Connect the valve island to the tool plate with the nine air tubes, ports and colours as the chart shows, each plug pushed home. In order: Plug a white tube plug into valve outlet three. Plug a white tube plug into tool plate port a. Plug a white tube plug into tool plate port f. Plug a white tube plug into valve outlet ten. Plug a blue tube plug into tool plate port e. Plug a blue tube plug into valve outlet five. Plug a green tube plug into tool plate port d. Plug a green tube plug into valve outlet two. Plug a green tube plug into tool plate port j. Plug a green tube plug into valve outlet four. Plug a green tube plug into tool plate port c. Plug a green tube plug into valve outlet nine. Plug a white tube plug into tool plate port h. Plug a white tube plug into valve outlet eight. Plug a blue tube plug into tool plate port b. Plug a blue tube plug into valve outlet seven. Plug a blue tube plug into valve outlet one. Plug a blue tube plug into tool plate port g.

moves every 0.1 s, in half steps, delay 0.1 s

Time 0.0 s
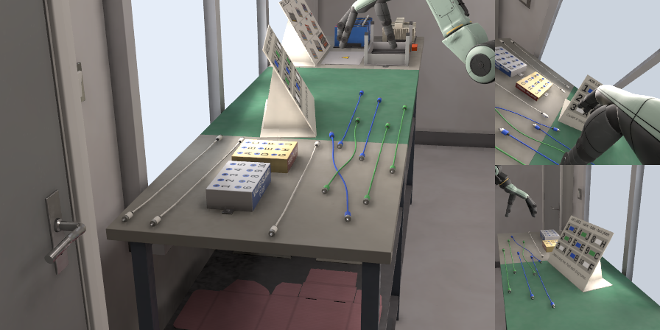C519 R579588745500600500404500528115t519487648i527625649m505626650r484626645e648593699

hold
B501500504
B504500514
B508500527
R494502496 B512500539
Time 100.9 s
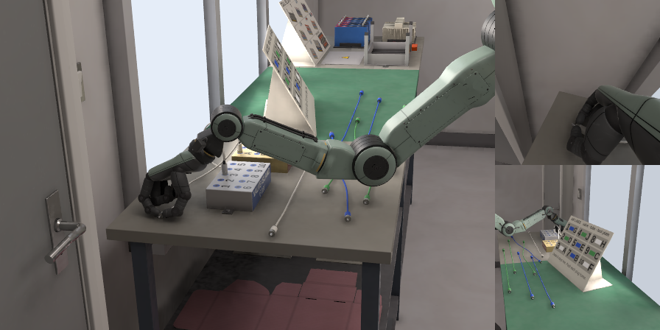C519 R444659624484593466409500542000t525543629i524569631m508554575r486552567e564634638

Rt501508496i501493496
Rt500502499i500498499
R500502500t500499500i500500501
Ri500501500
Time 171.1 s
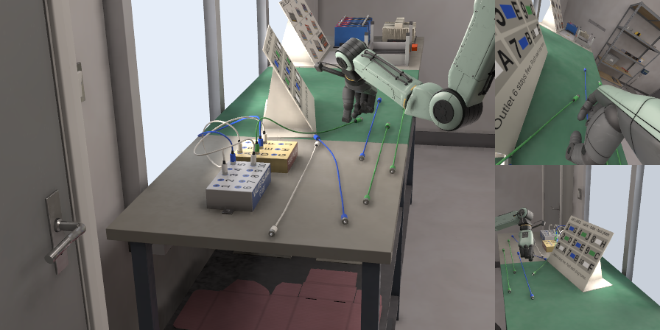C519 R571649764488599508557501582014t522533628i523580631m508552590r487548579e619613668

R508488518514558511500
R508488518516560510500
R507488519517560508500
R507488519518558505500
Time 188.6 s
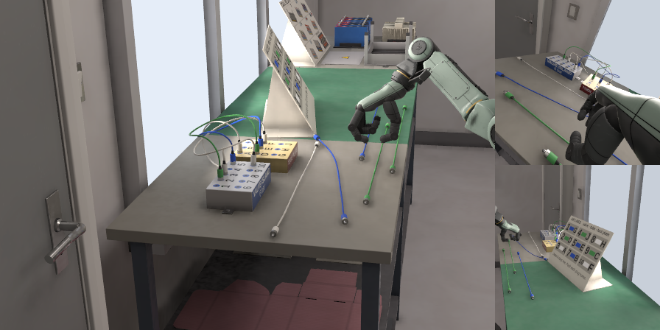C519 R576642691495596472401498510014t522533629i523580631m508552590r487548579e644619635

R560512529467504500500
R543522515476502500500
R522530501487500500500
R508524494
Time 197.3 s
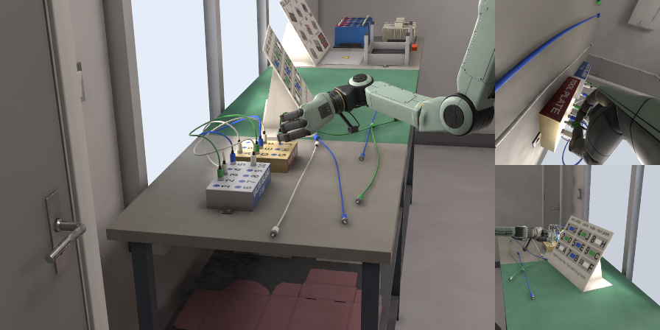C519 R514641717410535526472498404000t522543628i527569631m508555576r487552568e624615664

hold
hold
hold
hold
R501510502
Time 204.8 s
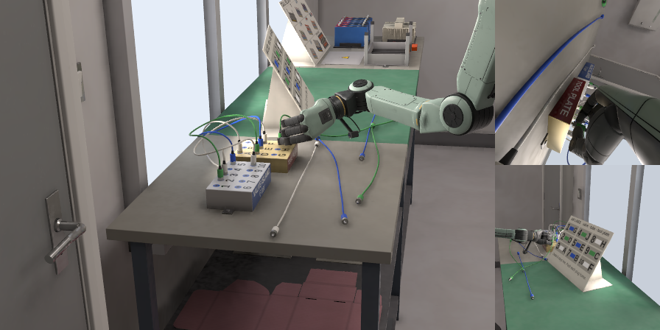C519 R514645717410535526472498404000t522544628i524569631m508555576r487552567e624615664

hold
Rt502515492
hold
hold
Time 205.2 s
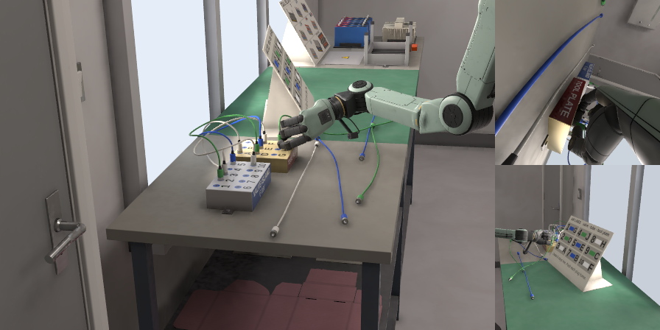C519 R514646717410535526471496404000t523544627i530570632m508555576r487552568e624615664

hold
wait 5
R504508498
R503500496t501512495i497486492
R503500496t500504498i498495497
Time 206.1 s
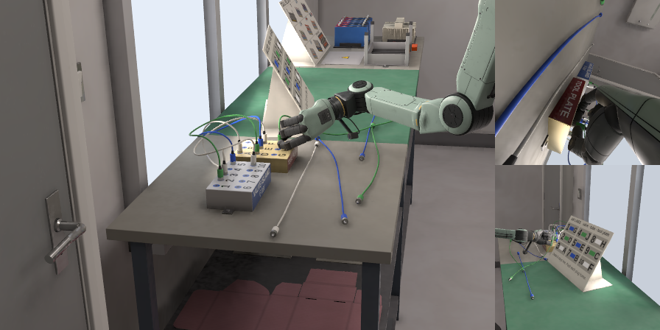C519 R514645717410535526471496404000t523544628i530569632m508555576r487552568e624615664

R501498497t501500500i501501500
Rt501499499
R500498500i502502500
Rt500499499i501502500
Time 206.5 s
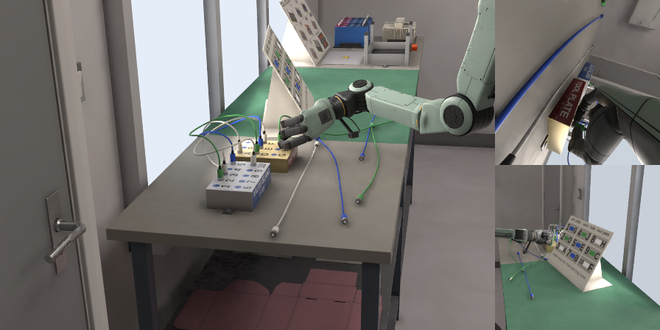C519 R514645717410535526471497404001t523542628i529570632m508555576r487552568e624615664

Rt500497500i499505500m500499503r500499502
Rt500494501i497507500m500499506r500498505
Rt500496501i496507499m500498509r500497508
Ri496502499m500499508r500498508
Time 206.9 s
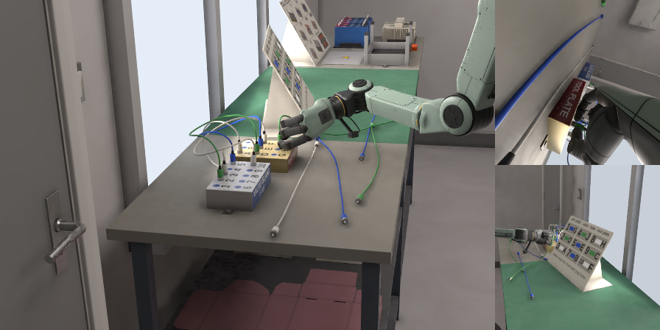C519 R514645717410535526471498404006t523539628i529575631m508554579r487551570e624615664

Rm500500506r500499506
Ri498498500m500500504r500500504
hold
Rm500500502
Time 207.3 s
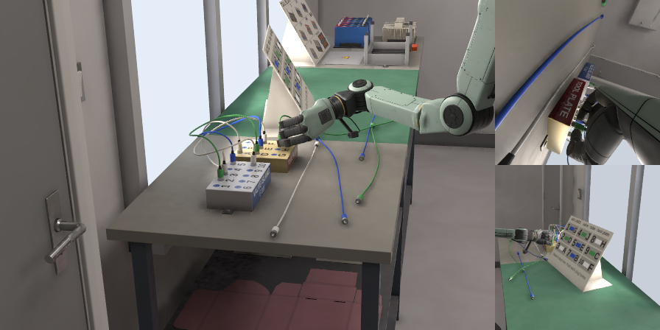C519 R514645717410535526471498404008t523537628i524576630m508552588r487549579e624615664

R503496501
R512486497
R525474493
R540462490499504498500
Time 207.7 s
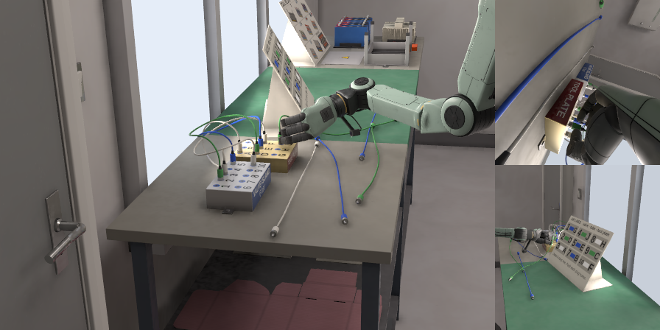C519 R516643716410535526471498404008t523537628i524576631m508553590r487549579e625616663

R549458491498510496500
R546468503496526491500
R538484515493542486500t499498500i499502500
R533496522492550482500t499496500i499504500
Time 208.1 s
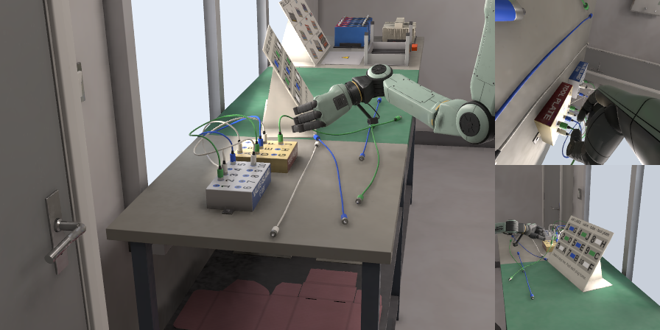C519 R526636717417541538458498409008t523537628i524576631m508553590r487549579e632618655

R532502525490556483500t500496500
R530504526486556484500
R528504527485554487500
R526502528486554489500
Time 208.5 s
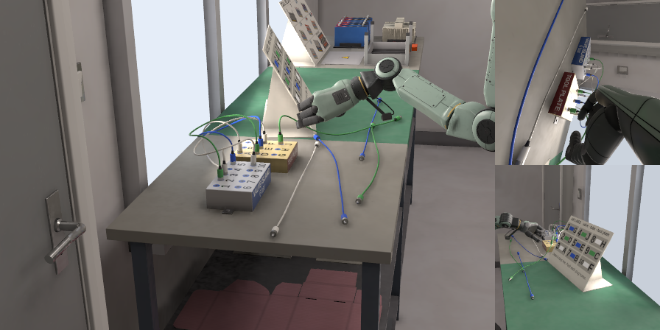C519 R534637724445556562425498434014t522533628i523580631m508553590r487549579e639619645

R528504527484552490500
R527504525485550492500
R525504526483550492500
R527504525482550495500
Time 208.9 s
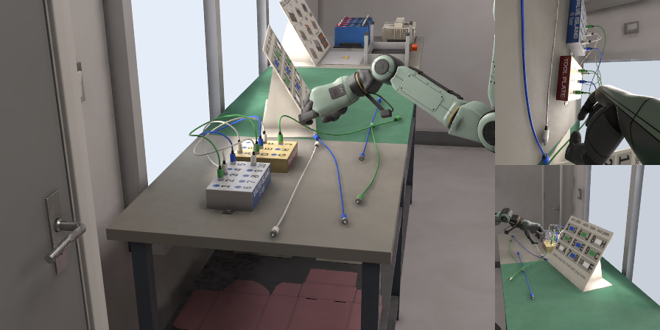C519 R542638730476567570405498469014t523533628i523580631m508553590r487549579e641619642

R529504529482552495500
R530504530481554498500
R531506529480556500500
R533506529478556501500
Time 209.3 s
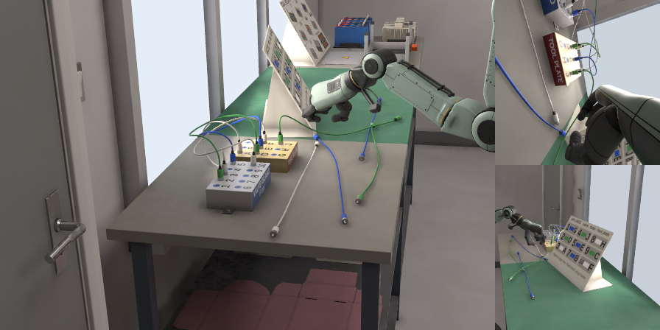C519 R550640736505578563400499509014t523533628i523580631m508553590r487549579e638619645

R533504529480558505500
R533506529481558507500
R533506529482556508500
R536504530483556510500
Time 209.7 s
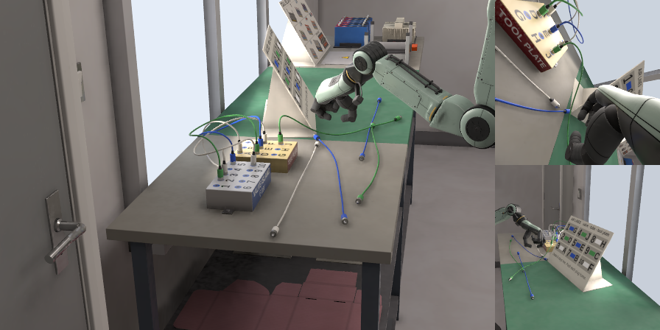C519 R558641742524587543414499551014t523533628i523580631m508553590r487549579e632618650

R538506529484558512500
R538504529486558513500
R537504527487556515500
R537504527490556516500
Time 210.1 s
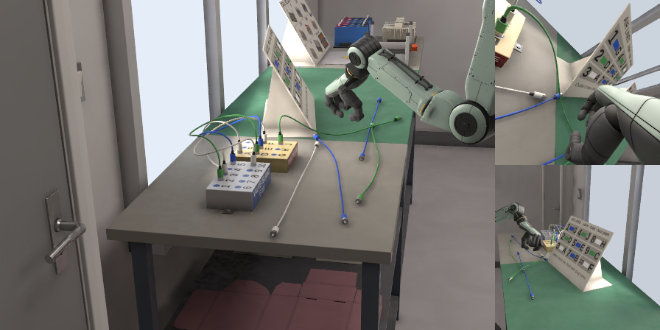C519 R567642747529594520445499583014t523533628i523580631m508553590r487549579e628617655

R539504526492558517500
R539502526493558519500
R538500524496556520500
R536500525500556518500
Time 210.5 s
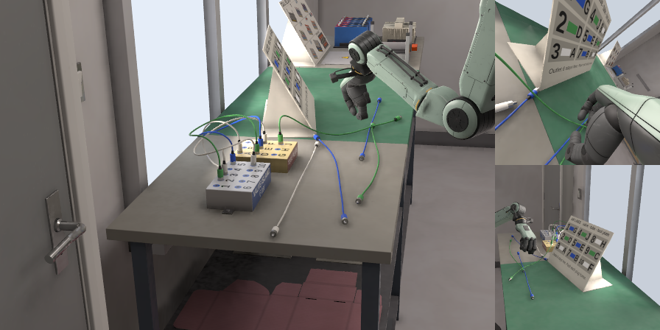C519 R575643753519598502486500599014t523533628i523580631m508553590r487549579e625616660

R535500523502556519500
R535500523504556518500
R535500523507556519500
R535500523508556518500
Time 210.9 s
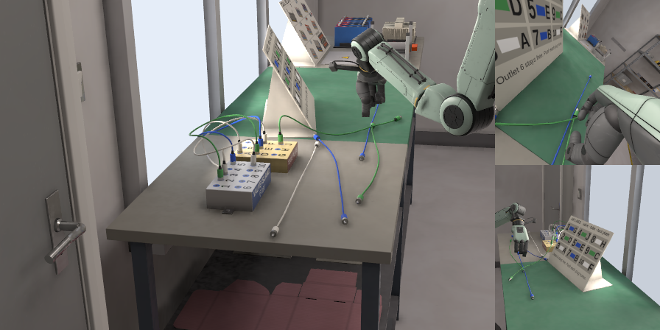C519 R582643758504600499530500596014t523533628i523580631m508553590r487549579e624615663

R533500522510556517500
R533498522512556516500
R533500522513556514500
R533500522515556513500
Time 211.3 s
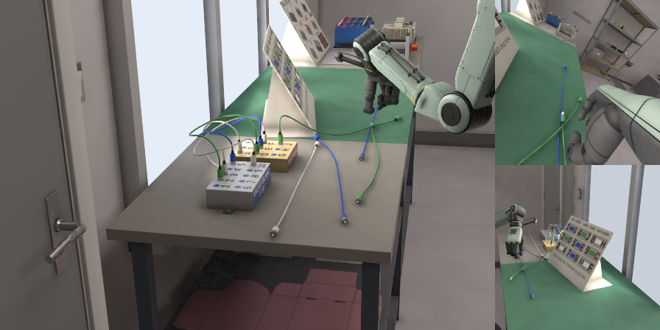C519 R590643764491599509568500574014t523533628i523580631m508553590r487549579e624615666

R533498522517558512500
R532498521518558509500
R530498521519556507500
R529498524520556504500
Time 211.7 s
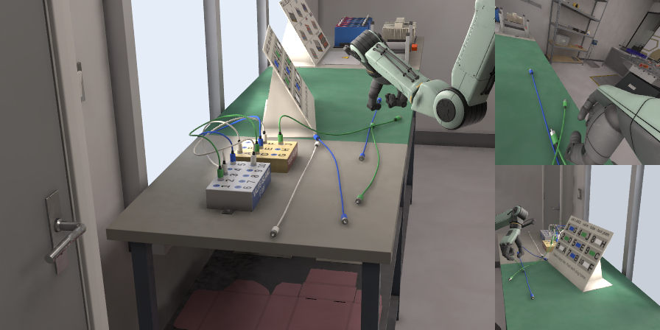C519 R597643769489596526593500537014t523533628i523580631m508553590r487549579e622613670

R531500523521556501500
R531500523521554501500
R527506525520550500500
R523516525514542498500
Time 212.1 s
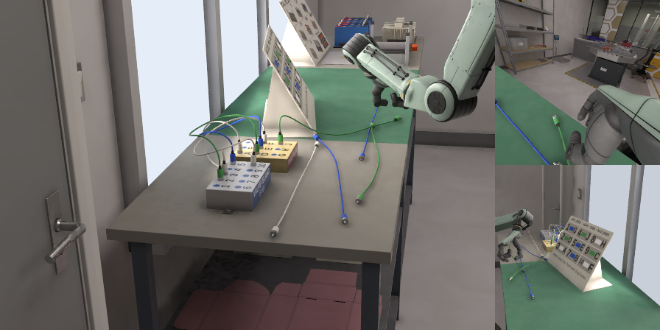C519 R604643776502590543600500496014t523533628i523580631m508553590r487549579e618610676

R515524524508526498500
R508524518504512498500
R504514509502504499500
hold
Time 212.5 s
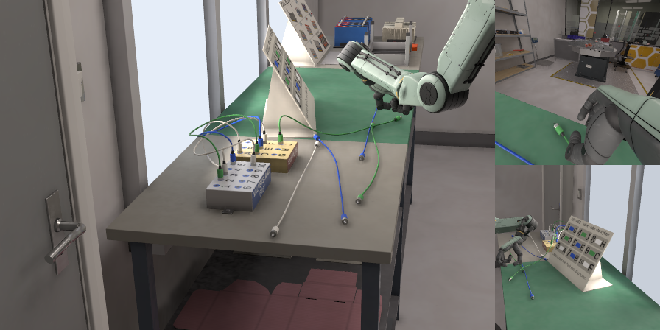C519 R607647780511587547598499478014t523533628i523580631m508553590r487549579e615607683

hold
hold
R506514517500504500500
R510530535498508501500
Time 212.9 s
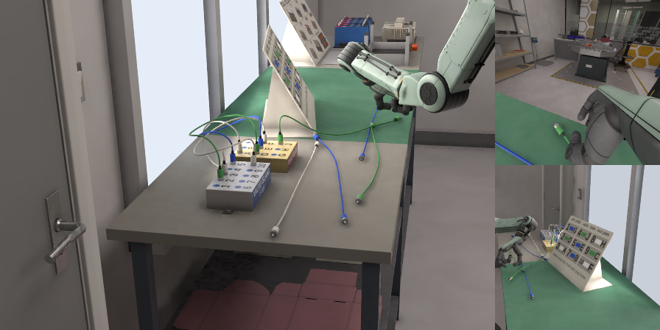C519 R607648781511587548597500478014t523533628i523580631m508553590r487549579e615607683

R509536538498508501500
R506536532500506500500t499501500i500498500
R506530522501504502500t500502500i500498499
R503524512501502502500t500504499i501496498m500500497r500500498
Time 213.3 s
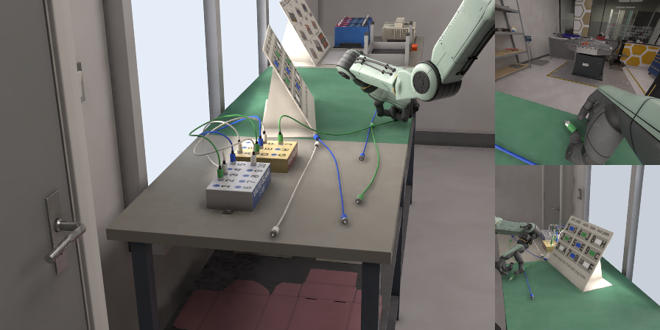C519 R610656789514588546596499472014t522533628i523579631m508553590r487549579e613602691

R503520505t500499500i500499500m499500500r500499500
R500514504t500501500i500498500m500500499r500500499
Rt500499501i500501501m500500502r500500501
R500502500r500500501
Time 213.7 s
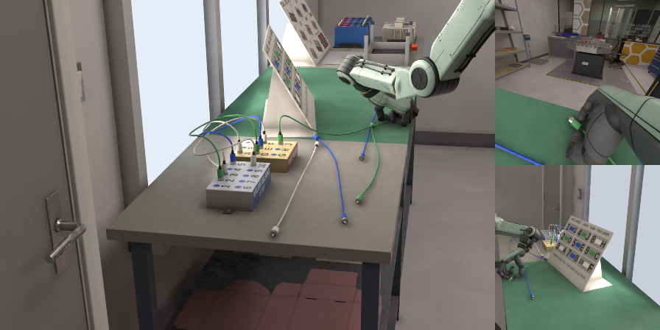C519 R610660790514587547596500471010t522535628i523577630m508553588r487548579e612600694

Rm500500501
Rt500501500i500499500
Rt499504500i500495500
hold
Ri500495500
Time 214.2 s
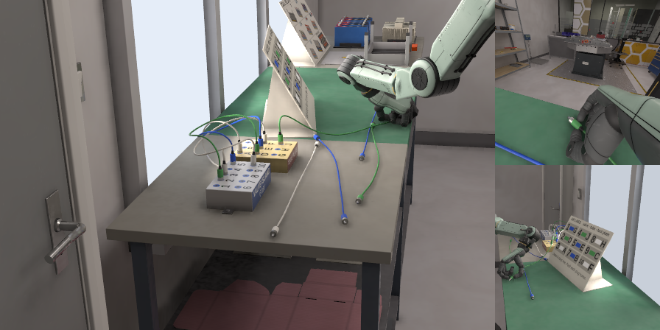C519 R610660790513587547596500472008t523537628i524575630m508552590r487548580e612600694

Rt500502500i501495500
Ri501495500
Rt500497500i500499500
Rt500504498i500495497m500500498r500500498
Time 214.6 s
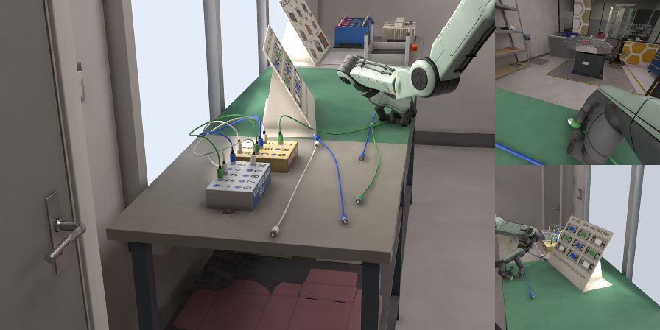C519 R610660790514587547596500471003t523539628i525570631m508552590r487548580e612600694

Rt501511495i502490494m500499496r500500496
Rt502516493i503486492
Rt501512495i502489494m500500496r500500496
R500492500t501509497i501491496m500500496r500500497
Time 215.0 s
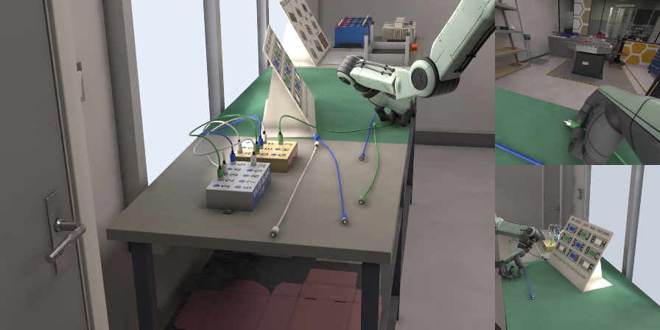C519 R610660790514588546596500471000t522542626i525568629m508552586r487548576e612600694

R500484500t501505499i500494498m500500496r500500497
R500472500t502505499i501494498m500500496r500501497
R500466500m500500496r500501497
R500476500t502507498i501492497m500500496r500501497
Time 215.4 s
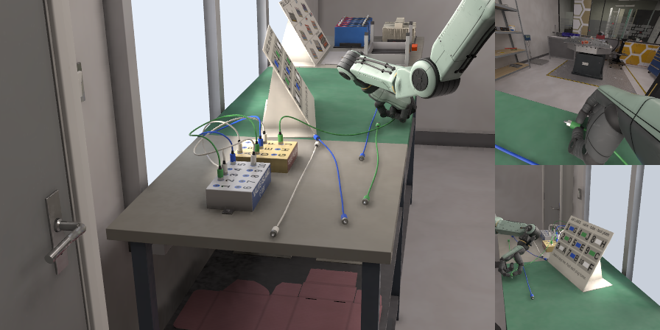C519 R610655790513588546596500472000t522541628i525568630m508552581r487549572e612600694

hold
Rt502508497m500501498r500501498
hold
hold
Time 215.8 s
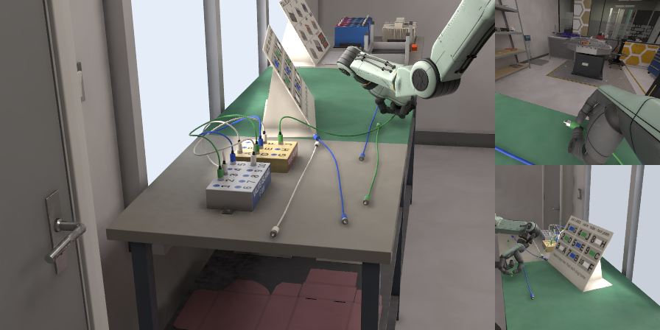C519 R610653790514588546596500471000t522541628i524567631m508553577r487550569e613601693

Rm500501499r500502499
hold
hold
R487492486498490501500
R472480473498478501500
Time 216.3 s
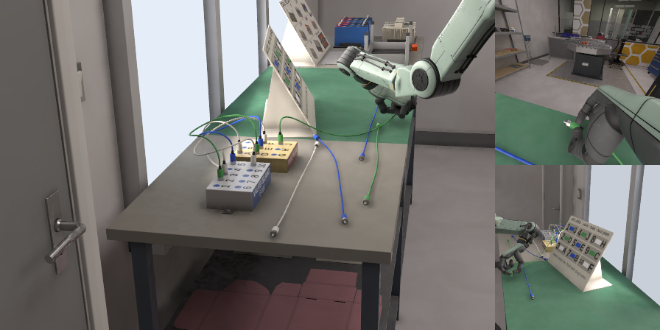C519 R610653790514588546596500472000t522541628i524567631m508554576r487552568e612601693

R460472457496468500500t502509496i502492495
R451464448496462500500t502511495i502490494
R442460441496454500500t503513494i503488493
R434456438493448499500t503514494i502487493
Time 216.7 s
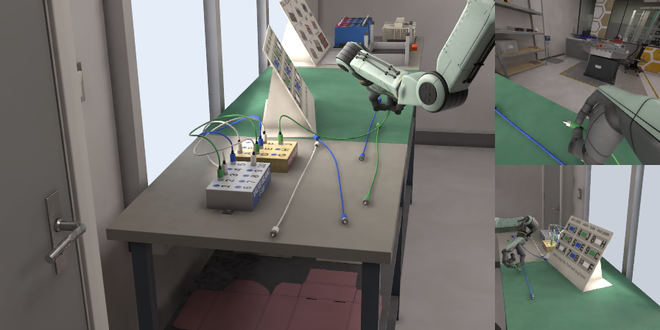C519 R601647782502589546600500494000t522541628i525567631m508554576r487552568e615608682

R427452435493444499500t503516492i502485490
R422450433493442499500t504517492i503484490
R419446434492440497500
R416444438491438495500
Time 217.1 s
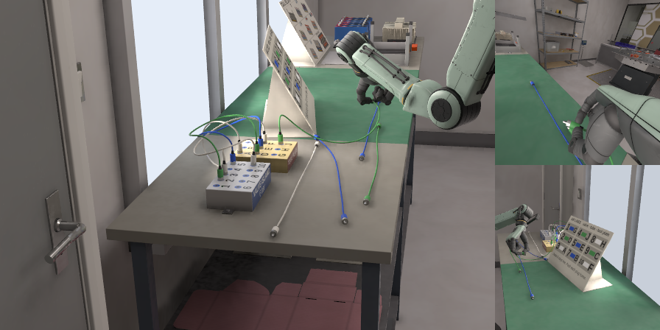C519 R584637767485591538593500536000t522542628i526567631m508554576r487552568e619613668

R411444442490438493500
R408442446489438492500
R405440452489438492500
R401440458490440489500
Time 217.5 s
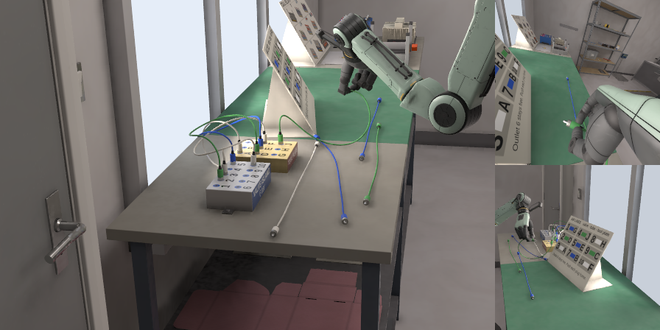C519 R565624753476594523567499574000t522542628i524567631m508554576r487552568e617614664

R399438463491440486500
R394436472493440486500
R392436482495444485500
R389434490496446482500
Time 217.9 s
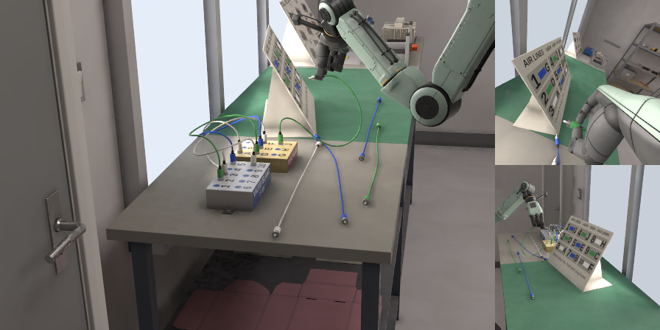C519 R543610743480598507527499596000t522542628i524567631m508554576r487552568e605609669

R388436497497448479500
R387438500501448478500
R386442496503448474500
R386448487507448472500
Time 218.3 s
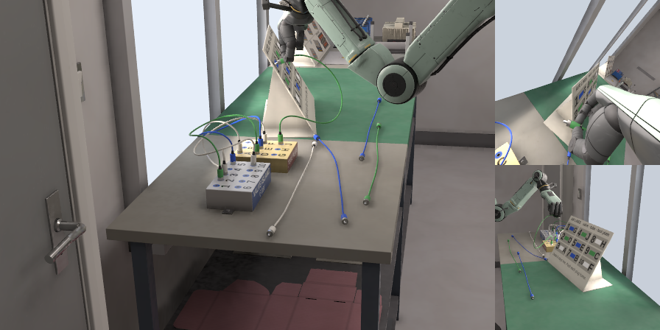C519 R519597741496600500487499599000t522542628i524567631m508554576r487552568e586596677

R388458473511448471500
R392470458515450471500
R400484443521452470500
R408498426525452468500
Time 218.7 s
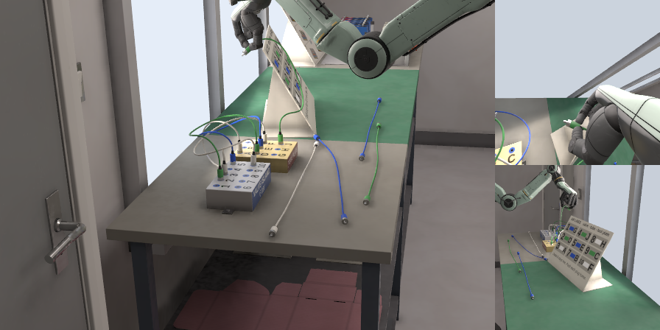C519 R496588736518598511450500587000t522542628i524567631m508554576r487552568e568580676

R416512411528454469500
R427526400533458471500
R440536391536460472500
R450544384537460476500
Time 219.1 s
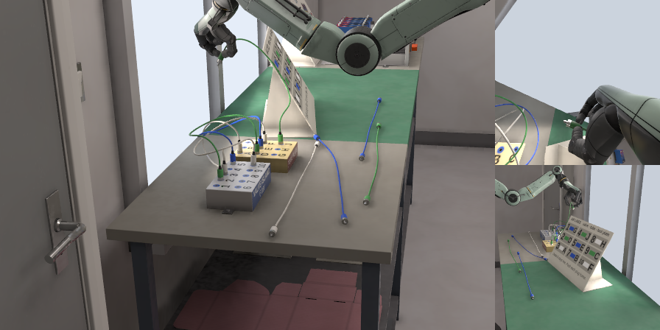C519 R478589719532586539423499564000t522542628i524567631m508554576r487552568e560577661

R465548382537458480500
R483550382538454482500
R500550387536454488500
R520548396532456492500
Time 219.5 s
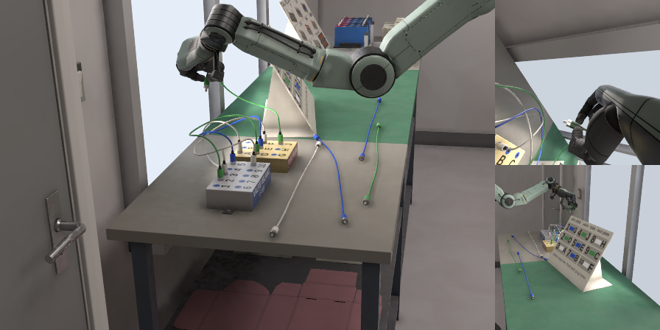C519 R470599694527564572407499536000t522542628i524567631m508554576r487552568e566586643

R534546407528456494500
R544542424522460496500
R547542440515468500500
R537558461509478500500
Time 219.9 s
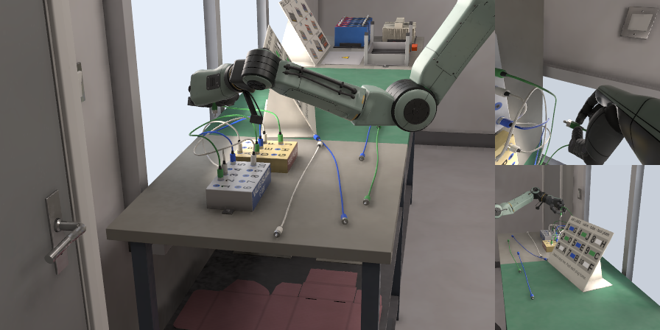C519 R476608673502546589400499503000t522542628i524567631m508554576r487552568e586603635

R523576478504488500500
R509582491502494499500
R502576499t504515493i503486491
R501560502t504514494i503487492
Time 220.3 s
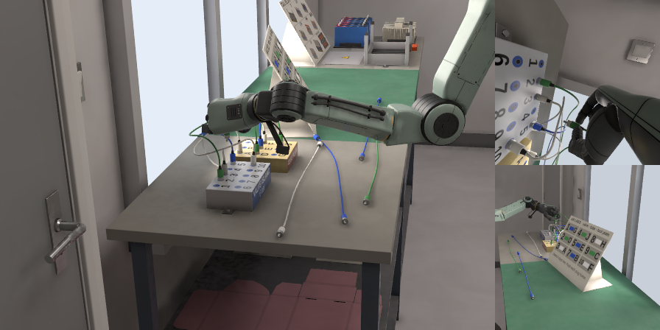C519 R481623667491541591400499491000t522542628i524567631m508554576r487552568e599610635

R500542500t502515492i503484491
R500520500t501514493i501485492
Rt502516492i501484491
Rt503518491i502482489
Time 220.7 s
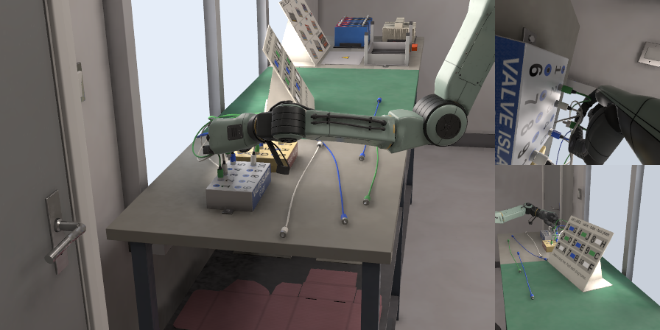C519 R481632667491541591400499491000t522542628i526567631m508554576r487552568e600611635

Rt503514493i503486492r500500499
Rt502509496i502490495m500501499
Rt502508496i502491495
hold
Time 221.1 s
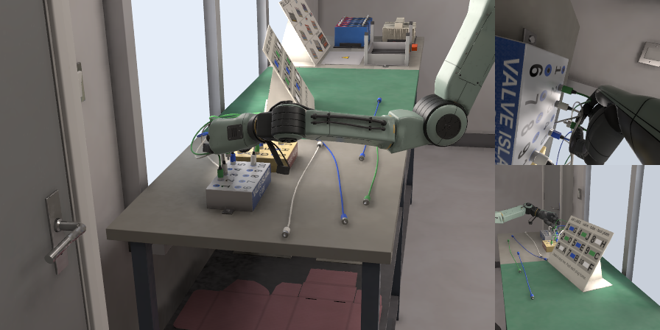C519 R481632667491542591400499491000t521542628i524567631m508554576r487552567e600611635

hold
hold
hold
hold
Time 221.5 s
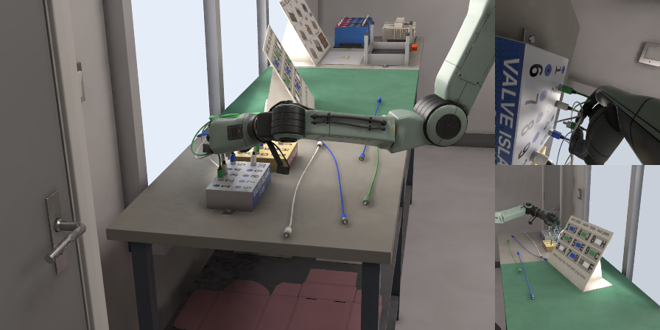C519 R481632667491542591400499491000t521542628i525567631m508555575r487552567e600611635

hold
hold
hold
hold
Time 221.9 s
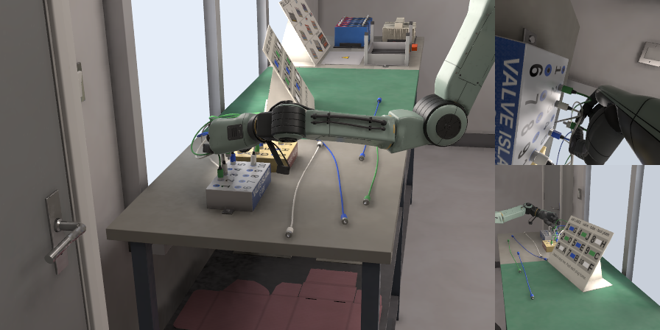C519 R481632667491542591400499491000t521542628i525567631m508555575r487552567e600611635

hold
hold
hold
hold
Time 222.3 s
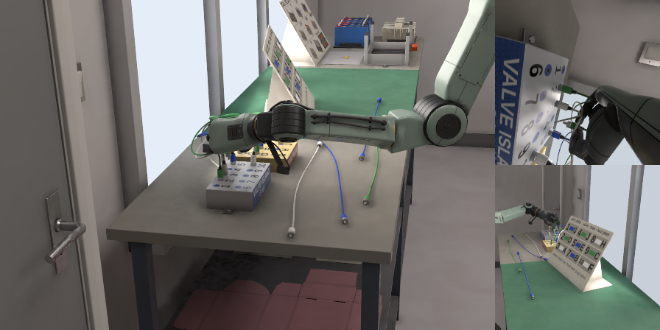C519 R481632667491542591400499491000t521542628i525567631m508555575r487552567e600611635

hold
hold
hold
hold
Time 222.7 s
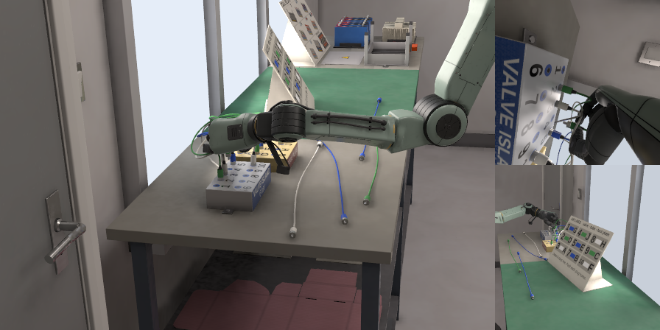C519 R481632667491542591400499491000t521542628i525567631m508555575r487552567e600611635

hold
hold
hold
hold
